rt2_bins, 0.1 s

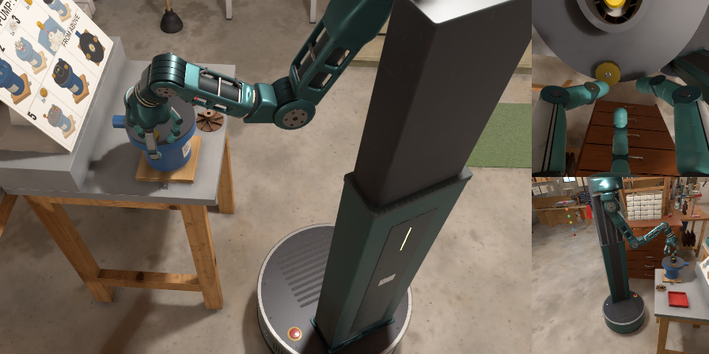R 232 420 184, 0 0 -100, -78 -63 0, 40, tips 0 -25 151, 26 15 152, -26 15 152. Base. Camera -533 507 1050, 54 -25 -81, -42 -91 0

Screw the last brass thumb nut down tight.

0 133 123 128 128 128 128 179 128 127 128 128 128 128 128 128 128 128 128 128
